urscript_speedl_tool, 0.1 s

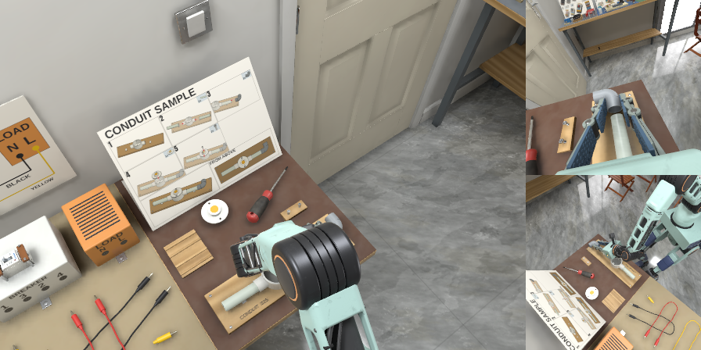R 138 1031 495, 66 59 46, 57 0 -82, 29. Camera 1082, -2 84 55, 100 2 0

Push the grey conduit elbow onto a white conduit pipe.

speedl(in_tool([-0.046, 0.004, -0.003, 0.00, 0.00, 0.00]), a=5)
rq_move(220)
